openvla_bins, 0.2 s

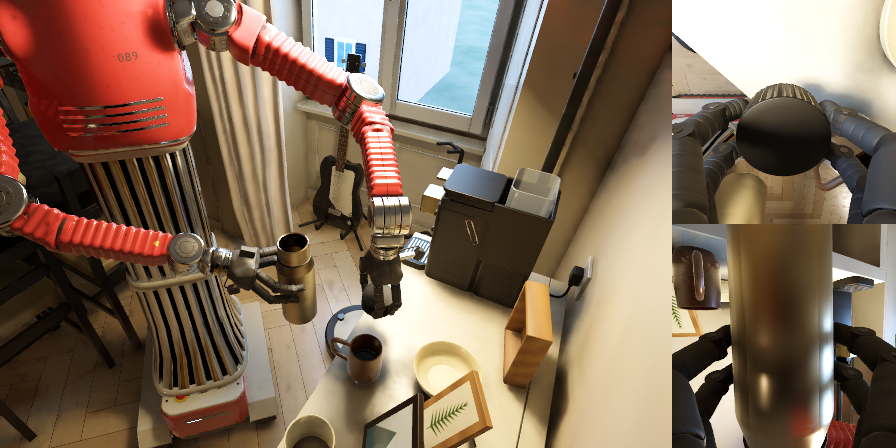R -87 118 890, 93 24 27, -6 -63 78, 72, tips 18 -45 146, 18 43 145, -18 42 146, -18 -44 146. L 93 168 899, -2 78 63, 24 62 -75, 55, tips 19 35 146, 18 -36 146, -18 -35 146, -18 35 146. Camera 799, 1 -78 -63

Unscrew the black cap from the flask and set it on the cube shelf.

128 128 128 128 128 128 115 128 128 128 128 128 128 128 128 128 128 128 128 134 151 146 127 147 142 81 128 128 128 128 128 127 128 128 128 128 128 127
